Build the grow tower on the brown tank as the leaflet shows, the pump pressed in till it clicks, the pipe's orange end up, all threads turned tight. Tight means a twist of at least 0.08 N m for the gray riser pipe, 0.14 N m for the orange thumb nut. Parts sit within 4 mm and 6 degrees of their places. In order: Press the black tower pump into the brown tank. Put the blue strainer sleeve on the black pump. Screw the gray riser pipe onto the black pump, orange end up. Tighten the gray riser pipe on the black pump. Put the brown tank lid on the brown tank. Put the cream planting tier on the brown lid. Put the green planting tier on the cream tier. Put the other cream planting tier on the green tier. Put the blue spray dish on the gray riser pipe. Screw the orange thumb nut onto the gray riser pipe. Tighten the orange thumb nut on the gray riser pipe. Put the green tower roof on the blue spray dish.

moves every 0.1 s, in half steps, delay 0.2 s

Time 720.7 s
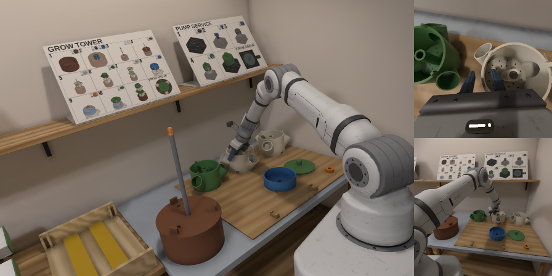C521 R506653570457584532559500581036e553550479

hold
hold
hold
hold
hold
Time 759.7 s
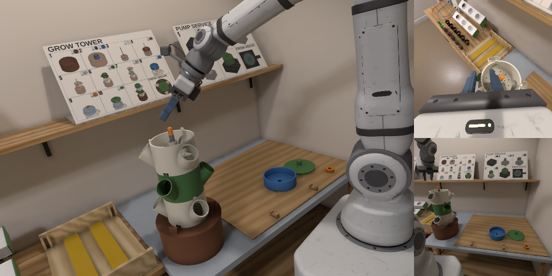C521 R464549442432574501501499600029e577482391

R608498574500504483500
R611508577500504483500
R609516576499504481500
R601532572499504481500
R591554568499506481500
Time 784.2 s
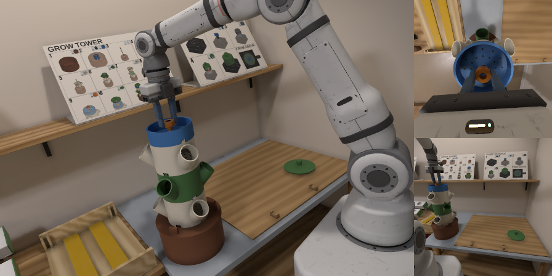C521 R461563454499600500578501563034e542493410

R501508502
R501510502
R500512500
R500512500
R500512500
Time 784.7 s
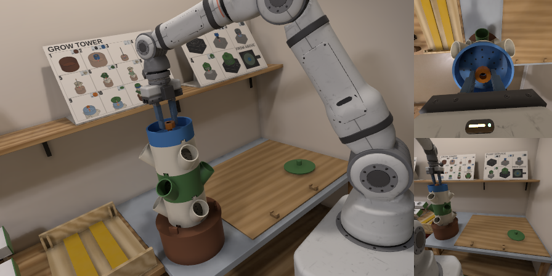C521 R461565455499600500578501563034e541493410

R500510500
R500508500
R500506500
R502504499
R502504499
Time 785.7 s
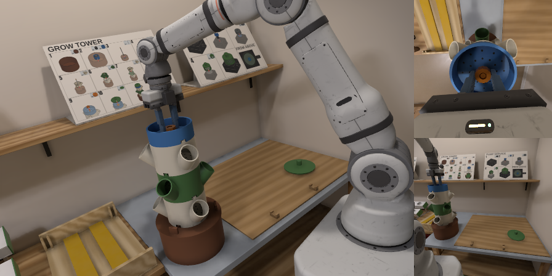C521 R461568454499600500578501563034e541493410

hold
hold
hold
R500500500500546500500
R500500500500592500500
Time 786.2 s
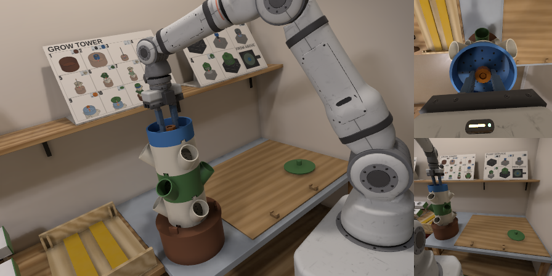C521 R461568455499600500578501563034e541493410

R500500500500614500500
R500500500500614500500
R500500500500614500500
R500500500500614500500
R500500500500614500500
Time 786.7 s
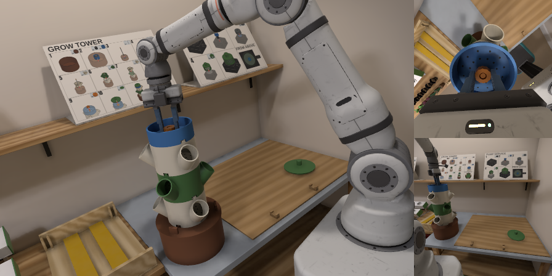C521 R461568455499600500597501477034e541493410

R500500500500616500500
R500500500500616500500
R500500500500616500500
R500500500500614500500
R500500500500614500500
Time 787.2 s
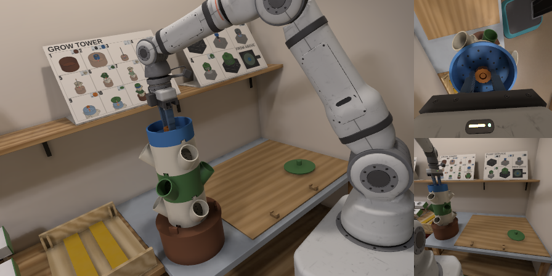C521 R461568454500600500532500405034e541493410

R500500500500616500500
R500500500500616500500
R500500500501616502500
R500500500501614502500
R500500500500614500500
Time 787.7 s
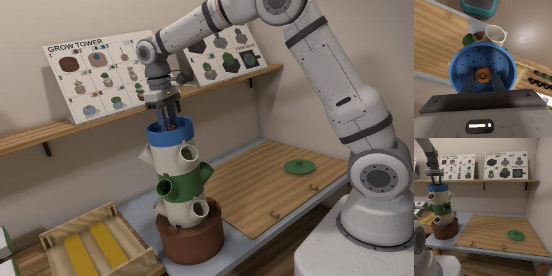C521 R461568454500600500436500423034e541493410

R500500500500616500500
R500500500500616500500
R500500500500614500500
R500500500500614500500
R500500500500616500500
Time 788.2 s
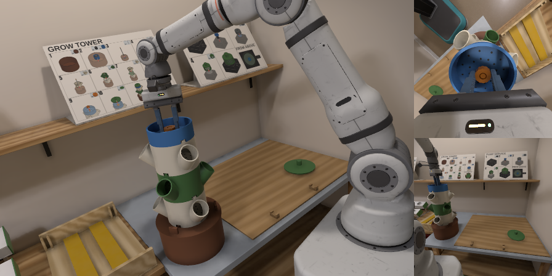C521 R461568454499600500401499513034e541493410

R500500500500616500500
R500500500500616500500
R500500500500614500500
R500500500500614500500
R500500500500616500500
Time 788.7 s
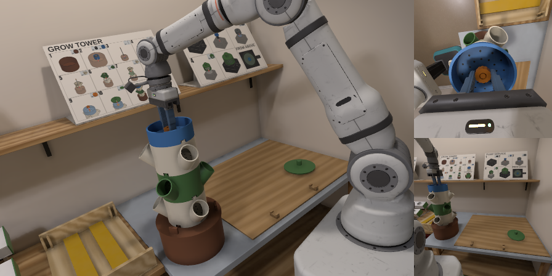C521 R461568454499600500459500591034e541493410

R500500500500608500500
R502500499500570500500
R502500499500528500500
hold
R500500500
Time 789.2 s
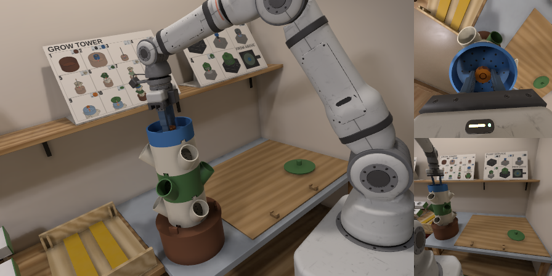C521 R461568454499600500529500596034e541493410

R500500500499500498511
hold
hold
hold
R500500500500492500500
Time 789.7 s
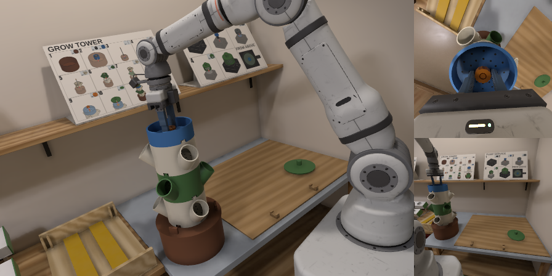C521 R461568454500600500530500596045e541493410

R500500500500454500500
R500500500500412500500
R500498500500388500500
R500498500501384502500
R500500500500382500500
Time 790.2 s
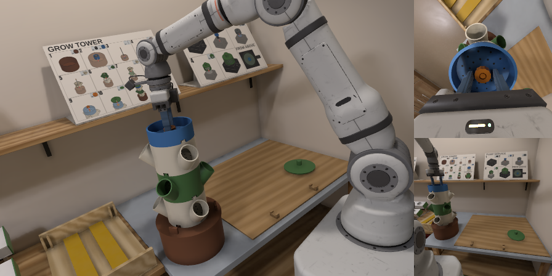C521 R461568454500600500479500598045e541493410

R502500499500382500500
R500500500500382500500
R500500500500384500500
R500500500500382500500
R500500500500382500500
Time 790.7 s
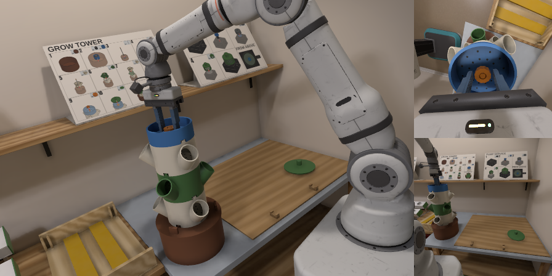C521 R461568454499600500405499532045e541493410

R500498500500382500500
R502498499500382500500
R500500500500382500500
R500500500500384500500
R500500500500384500500
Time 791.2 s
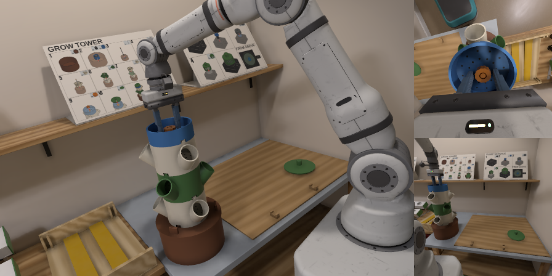C521 R461568454499600500425499434045e541493410

R502500499500382500500
R502500499500382500500
R500500500500382500500
R500498500502382499500
R500500500502382499500
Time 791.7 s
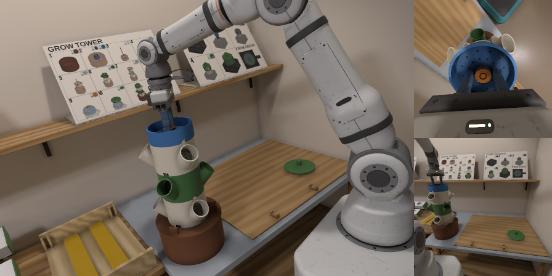C521 R461568454499600500518500402045e541493410

R500500500500382500500
R500500500500390500500
R500498500500430500500
R500498500500472500500
R500500500
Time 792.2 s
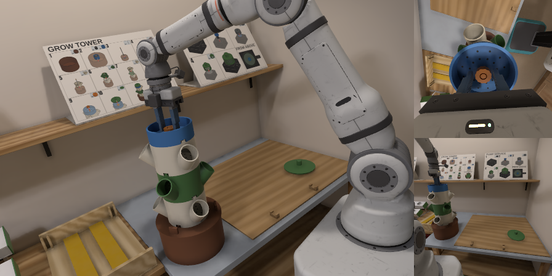C521 R461568455499600500589501455045e541493410

R500500500500500500460
R502500499500500500460
R502498499500500500460
R500500500500500500464
R500500500500508500500
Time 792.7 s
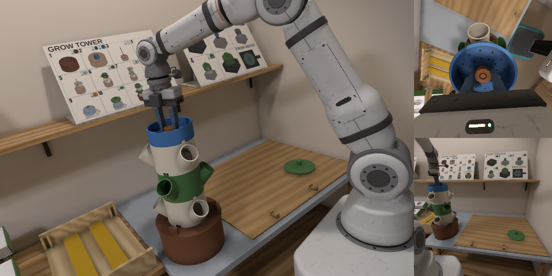C521 R461568454499600500590501457034e541493410

R500500500500546500500
R500500500500588500500
R500500500500612500500
R500500500500618500500
R500500500500618500500
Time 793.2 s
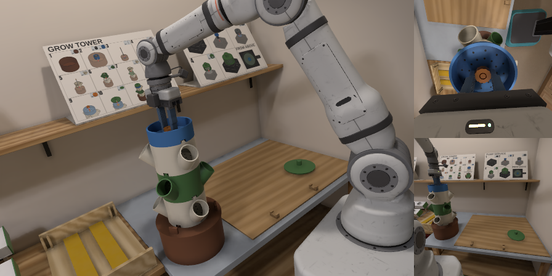C521 R461568455499600500558500419034e541493410

R500500500500618500500
R500500500500618500500
R500500500500618500500
R500500500500618500500
R500500500500618500500
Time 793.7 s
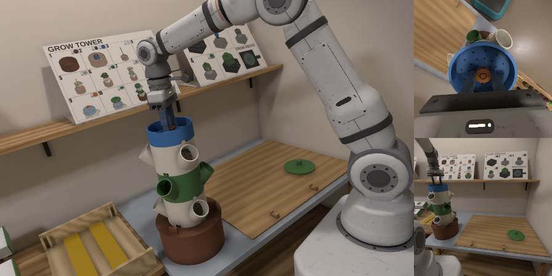C521 R461568454499600500459500409034e541493410

R500500500500618500500
R500500500500618500500
R500500500500618500500
R500500500500618500500
R500500500500616500500
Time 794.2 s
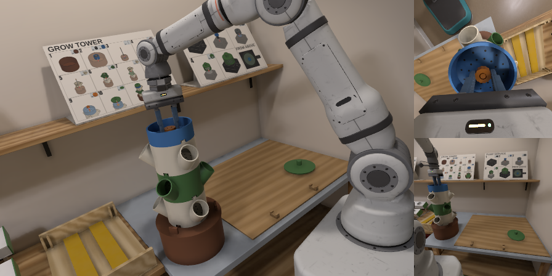C521 R461568454499600500401499489034e541493410

R500500500500616500500
R500500500500618500500
R500500500500618500500
R500500500500618500500
R500500500500618500500
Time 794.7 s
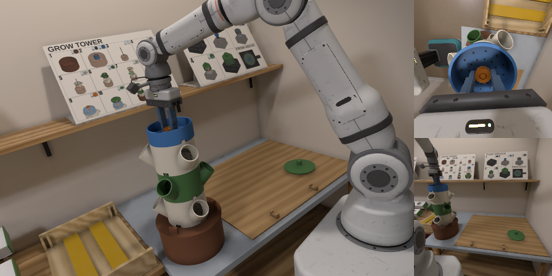C521 R461568454499600500440500580034e541493410

R500500500500618500500
R500500500500610500500
R500500500500572500500
R500500500500530500500
hold
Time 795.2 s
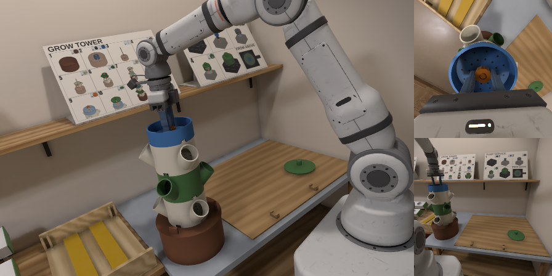C521 R461568454499600500528500596034e541493410

hold
R502500499500500500512
hold
hold
hold
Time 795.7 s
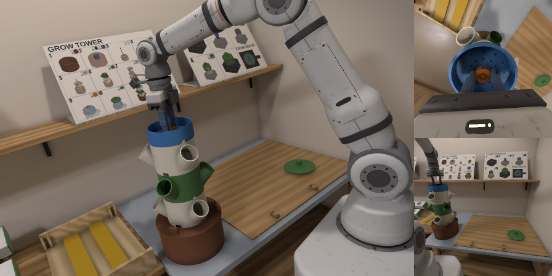C521 R461569454499600500530500595039e541493410

R500500500500492500500
R500500500500454500500
R500500500500410500500
R500498500500386500500
R500498500500382500500
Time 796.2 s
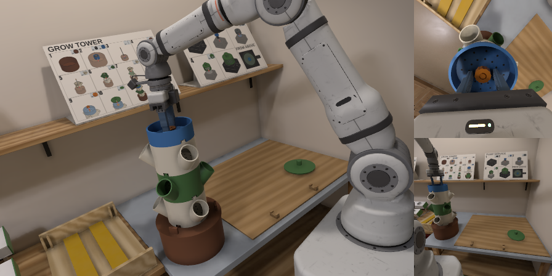C521 R461569454499600500500500600046e541493410

R500498500500382500500
R500500500500382500500
R500500500500382500500
R500500500500384500500
R500500500500384500500
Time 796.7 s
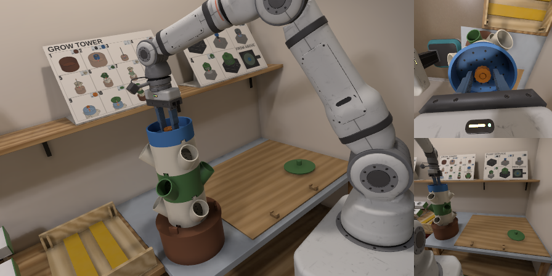C521 R461569454499600500413499550046e541493410

R500500500500382500500
R500500500500382500500
R502498499500382500500
R502498499500382500500
R500500500500382500500
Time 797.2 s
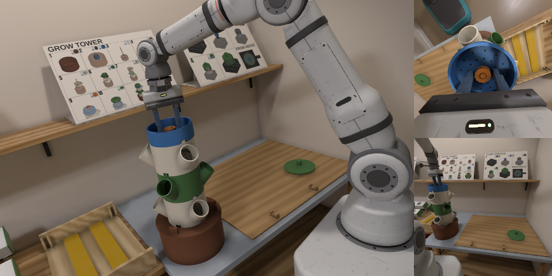C521 R461569454499600500413499451046e541493410

R500500500500382500500
R500500500500382500500
R500500500500382500500
R500500500500382500500
R500500500502382499500
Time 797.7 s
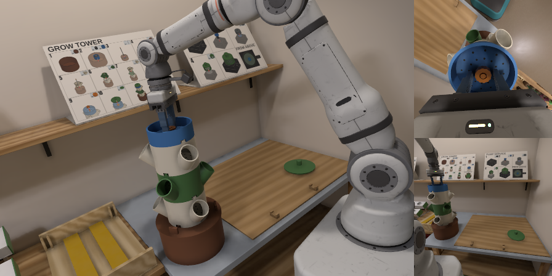C521 R461568454499600500499500400046e541493410

R500498500502382499500
R502498499500382500500
R500500500500390500500
R500500500500430500500
R499500498500472500500
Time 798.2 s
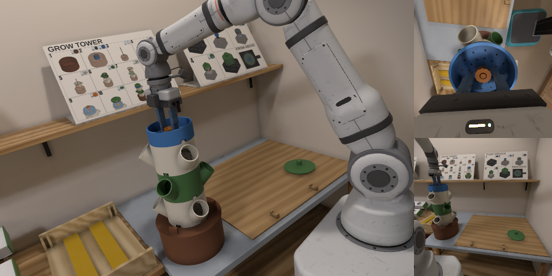C521 R461568455499600500585501447046e541493410

hold
R500500500500500500460
R501500502500500500460
R500500500500500500460
R502500499500500500464
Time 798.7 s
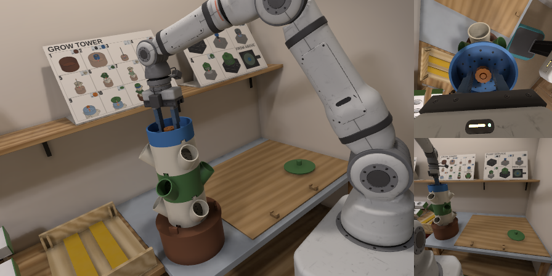C521 R461569454499600500591501458035e541493410

hold
hold
R500500500500508500500
R500500500500546500500
R500500500500588500500
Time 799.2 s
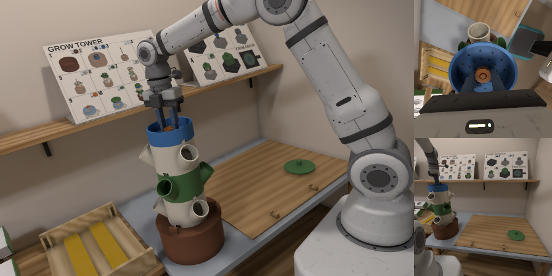C521 R461569454499600500590501456033e541493410

R500500500500612500500
R500500500500618500500
R500500500500618500500
R500500500500618500500
R500500500500618500500
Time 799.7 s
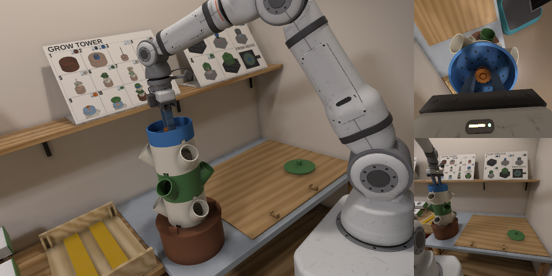C521 R461569454499600500521500402033e541493410

R500500500500618500500
R500500500500618500500
R500500500500618500500
R500500500500618500500
R500500500500618500500
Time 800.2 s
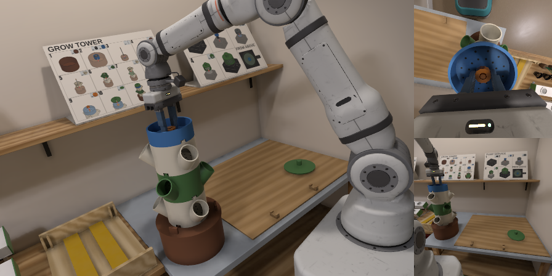C521 R461569454499600500426500433033e541493410

R500500500500618500500
R500500500500616500500
R500500500500616500500
R500500500500618500500
R500500500500618500500
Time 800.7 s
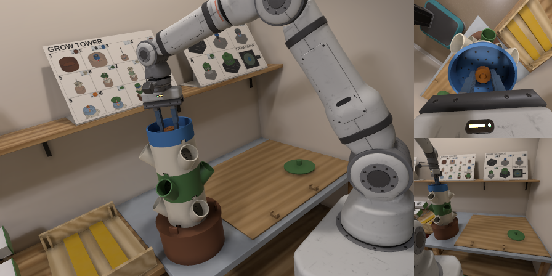C521 R461569454499600500404499529033e541493410

R500500500500618500500
R500500500500618500500
R500500500500618500500
R500500500500618500500
R500500500500610500500
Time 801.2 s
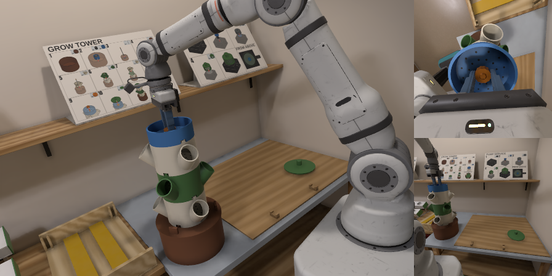C521 R461569454499600500477500597033e541493410

R500500500500572500500
hold
hold
R500500500500500500500
hold
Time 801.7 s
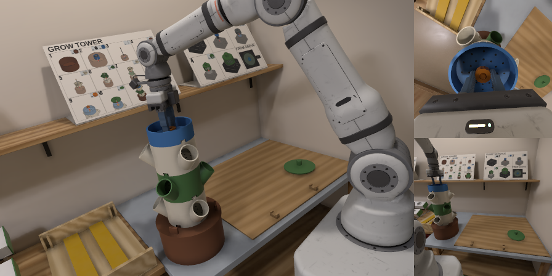C521 R461569454499600500529500596033e541493410

R500500500500500500512
hold
hold
hold
R502498499500492500500
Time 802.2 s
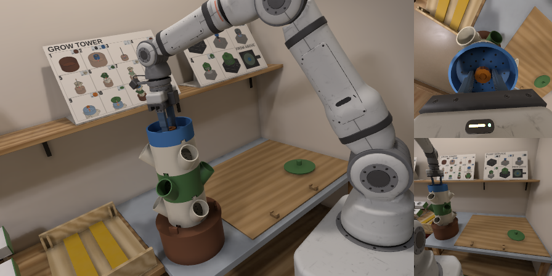C521 R461569455499600500529500596045e541493410

R502498499500454500500
R500500500500412500500
R500500500500388500500
R500500500500384500500
R502498499500382500500
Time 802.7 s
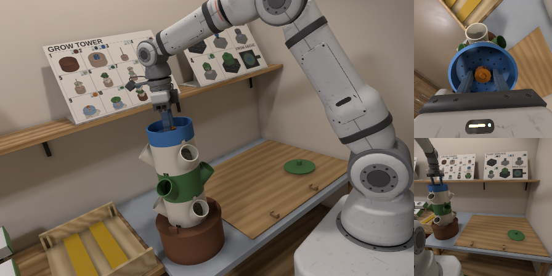C521 R461569455500600500478500598045e541493410

R500500500500382500500
R500500500500382500500
R500500500500382500500
R500498500500382500500
R500498500500382500500
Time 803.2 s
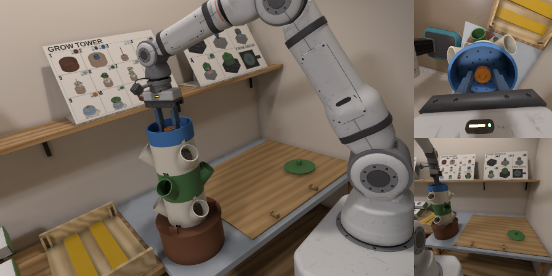C521 R461569454499600500405499531045e541493410

R500500500500382500500
R500500500500382500500
R500500500500382500500
R500500500500382500500
R500500500500384500500
